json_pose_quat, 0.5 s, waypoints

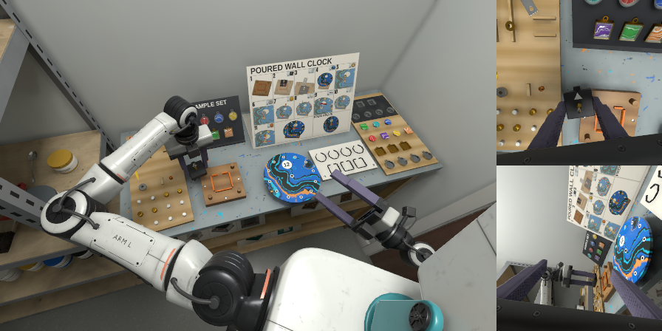R 382 83 172, 38 93 0, 0 0 -100, 128. L 348 490 74, 0 1 -100, 75 -66 -1, 55. Base. Camera 23 207 744, 51 16 -85, 36 -93 4
{"right": {"position": [0.382, 0.083, 0.172], "rotation": [0.695, -0.693, 0.136, -0.137], "gripper": 0.128}, "left": {"position": [0.348, 0.490, 0.074], "rotation": [0.005, -0.911, -0.411, -0.003], "gripper": 0.055}, "base": [0.000, 0.000, 0.000]}

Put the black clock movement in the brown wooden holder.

{"left": {"position": [0.355, 0.400, 0.069], "rotation": [0.000, -0.949, -0.316, 0.000], "gripper": 0.045}}
